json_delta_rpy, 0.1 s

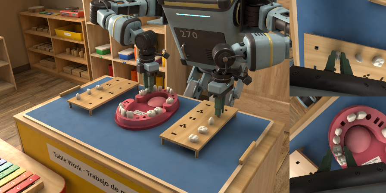R 429 -64 73, -1 0 -100, 38 92 -1, 32. L 455 278 70, 0 0 -100, 100 -1 0, 14. Base. Camera 1343 658 586, -70 -57 -43, -62 79 -5

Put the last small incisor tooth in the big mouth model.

{"right": {"position": {"x": 0.0, "y": 0.3, "z": 10.7}, "rotation": {"roll": 0.0, "pitch": 0.0, "yaw": -0.5}, "grip": 0.38}, "left": {"position": {"x": 0.0, "y": 0.3, "z": 11.2}, "grip": 0.07}}
